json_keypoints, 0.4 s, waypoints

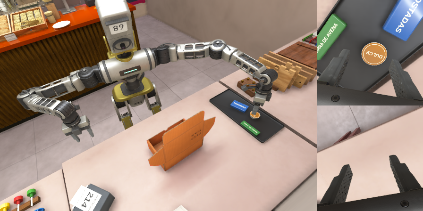R 300 -329 136, 0 0 -100, 0 100 0, 60. L 479 565 83, 1 0 -100, -64 77 -1, 64. Base. Camera 917 -79 829, -67 17 -72, 36 93 -12
{"right": {"points": [300.1, -329.3, 256.3, 299.9, -369.5, 136.4, 299.7, -289.5, 136.3]}, "left": {"points": [478.1, 565.1, 203.3, 452.4, 597.1, 83.0, 506.3, 533.0, 83.6]}, "base": [0.0, 0.0, 0.000]}

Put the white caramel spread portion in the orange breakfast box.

{"right": {"points": [299.9, -329.4, 256.4, 299.6, -369.6, 136.4, 299.5, -289.5, 136.3]}, "left": {"points": [482.4, 582.2, 202.3, 455.2, 614.3, 82.4, 510.3, 551.1, 82.3]}}
